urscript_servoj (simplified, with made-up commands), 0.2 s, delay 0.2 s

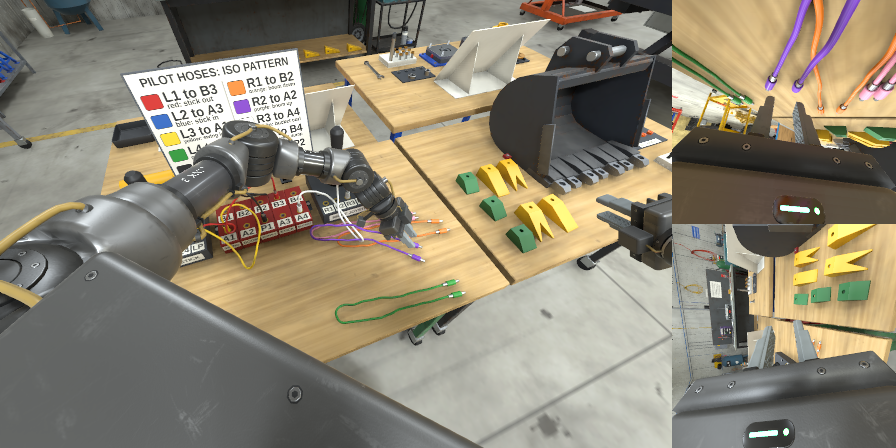R joints 79 65 -88 116 -21 -28 -20, 635 -302 305, 83 35 -44, -20 -56 -81, 27. L joints 72 19 -102 74 -33 9 61, 591 14 59, 9 -64 -76, 99 13 0, 27. Torso joints 804. Base. Head 25 53. Camera 117 31 691, 54 26 -80, 42 -91 0
right: servoj([1.3820, 1.1422, -1.5357, 2.0315, -0.3600, -0.4929, -0.3548])
right: rq_move(192)
left: servoj([1.2575, 0.3381, -1.7733, 1.2830, -0.5769, 0.1571, 1.0583])
left: rq_move(191)
set_torso([0.804])
set_base([0.000, 0.000, 0.0000])
set_head([0.4382, 0.9260])

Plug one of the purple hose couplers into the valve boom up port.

left: servoj([1.2587, 0.3519, -1.7760, 1.2293, -0.5680, 0.2414, 1.0020])
set_base([0.000, 0.000, 0.0001])
set_head([0.4371, 0.9260])
